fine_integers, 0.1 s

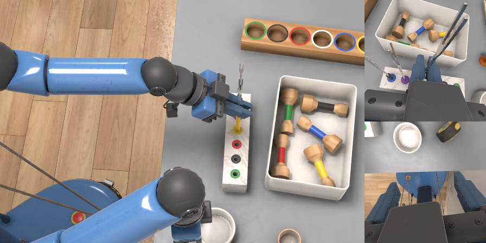R 449 -105 250, 0 0 -100, 0 -100 0, 94. L 590 160 175, 78 -12 -62, -16 -99 0, 7. Camera 478 -384 1376, -2 40 -91, 100 -8 -5
44915,-10454,24963,31415,0,-4,9400,58992,16003,17473,27560,-2190,13414,710

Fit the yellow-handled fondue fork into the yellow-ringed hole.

44915,-10454,24962,31415,0,-2,9400,59008,16005,17342,27563,-2202,13414,11
